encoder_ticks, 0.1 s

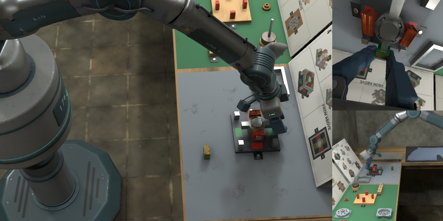R joints 9 58 72 8 30 -17, 787 -107 52, 34 2 -94, -2 100 1, 28. Torso joints 216. Base. Camera 520 -824 1184, -3 55 -83, 100 0 -4
2155,2713,2866,2142,2393,1855,28,216,0,0,2048

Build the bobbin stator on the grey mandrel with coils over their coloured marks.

2156,2708,2877,2143,2387,1852,1,216,0,0,2048
